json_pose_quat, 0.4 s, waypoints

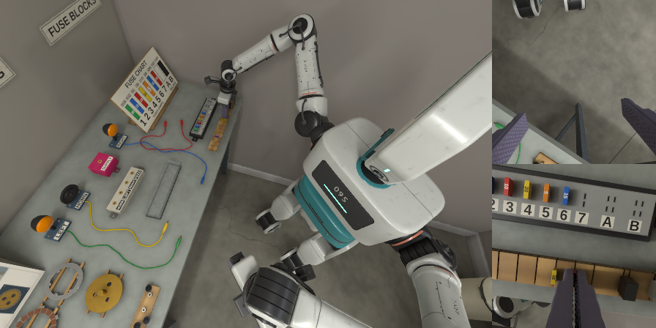R 164 -617 31, 0 0 -100, -70 -71 0, 4. L 486 77 265, 0 0 -100, 0 100 0, 128. Base. Camera 557 29 881, -35 -37 -86, -85 51 13
{"right": {"position": [0.164, -0.617, 0.031], "rotation": [0.001, -0.925, 0.380, -0.001], "gripper": 0.004}, "left": {"position": [0.486, 0.077, 0.265], "rotation": [0.000, -0.001, 1.000, 0.000], "gripper": 0.128}, "base": [0.000, 0.000, 0.000]}

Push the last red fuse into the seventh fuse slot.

{"right": {"position": [0.187, -0.640, 0.061], "gripper": 0.000}, "left": {"position": [0.486, 0.077, 0.264]}}
